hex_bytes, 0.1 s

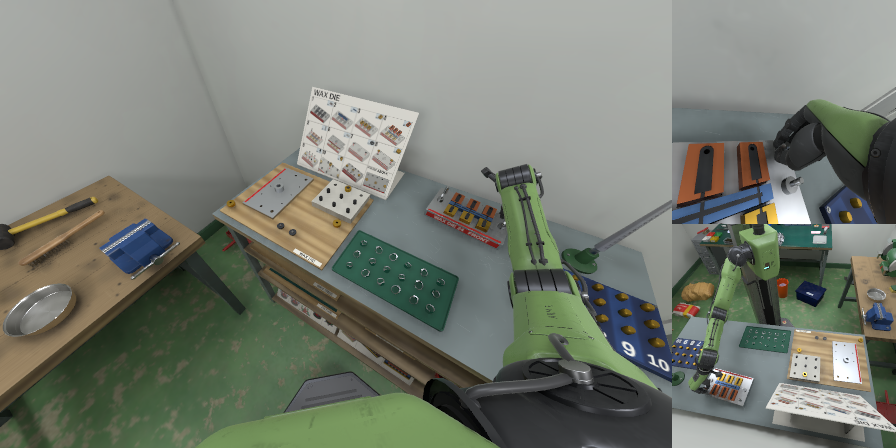R 553 539 488, 8 100 4, 95 -9 29, 1, tips 16 39 124, 26 56 126, 5 53 125, -10 44 55. Base. Camera 586, 0 77 64, 100 0 0

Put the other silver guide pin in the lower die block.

7FF7FE807800800800F248027EE8038048148027FF814802800800800800800800
